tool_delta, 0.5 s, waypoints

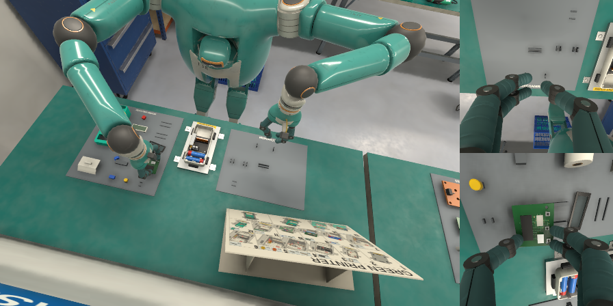R -217 719 317, 4 99 17, 21 -17 96, 38, tips 0 -28 145, 12 27 146, -12 27 147. L 188 593 373, 0 100 0, -98 0 20, 12, tips 0 15 146, 12 -14 147, -12 -14 147. Base. Camera 761, 7 89 46, 100 -8 0

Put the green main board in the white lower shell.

R409551486512499500485t500506498i500496499m500496499 L500500500500500500501t500500500i500500500m500501500 B500500500
